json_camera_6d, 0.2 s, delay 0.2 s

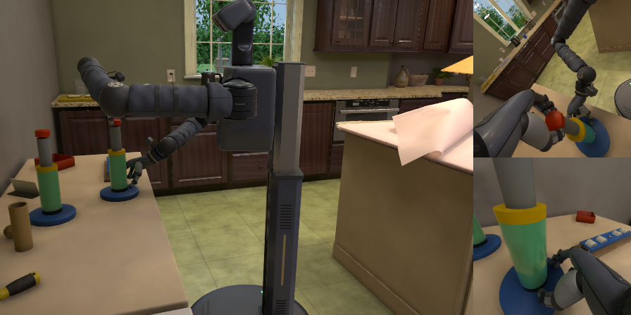R -437 104 1492, -33 91 -26, -89 -21 39, 56, tips 22 17 124, 24 89 126, 9 86 123, -10 41 64, -22 40 58. L -450 -134 1387, -3 96 27, -24 26 -94, 33, tips 20 -23 124, 23 -72 125, 4 -69 125, -10 -43 56, -22 -42 50. Base. Camera 546, 2 -96 -27
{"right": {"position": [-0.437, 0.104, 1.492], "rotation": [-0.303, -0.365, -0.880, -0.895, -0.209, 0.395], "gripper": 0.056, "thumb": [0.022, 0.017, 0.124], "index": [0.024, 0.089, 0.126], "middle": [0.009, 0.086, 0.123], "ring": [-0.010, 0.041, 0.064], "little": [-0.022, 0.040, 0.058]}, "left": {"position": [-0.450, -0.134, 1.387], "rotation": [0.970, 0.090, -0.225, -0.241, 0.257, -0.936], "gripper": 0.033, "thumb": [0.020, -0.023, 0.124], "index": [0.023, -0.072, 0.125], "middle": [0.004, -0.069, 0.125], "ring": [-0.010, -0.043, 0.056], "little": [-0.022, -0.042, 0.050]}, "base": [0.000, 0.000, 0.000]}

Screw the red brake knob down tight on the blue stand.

{"right": {"position": [-0.434, 0.120, 1.496], "rotation": [-0.319, -0.352, -0.880, -0.900, -0.179, 0.398], "gripper": 0.069, "thumb": [0.015, 0.005, 0.124], "index": [0.024, 0.089, 0.126], "middle": [0.006, 0.089, 0.125], "ring": [-0.010, 0.041, 0.064], "little": [-0.021, 0.040, 0.058]}, "left": {"position": [-0.452, -0.133, 1.388], "rotation": [0.924, 0.127, -0.361, -0.382, 0.242, -0.892], "gripper": 0.017, "thumb": [0.014, -0.066, 0.104], "index": [0.021, -0.048, 0.118], "middle": [0.006, -0.050, 0.117], "ring": [-0.010, -0.042, 0.056], "little": [-0.021, -0.042, 0.050]}, "base": [0.000, 0.000, 0.000]}
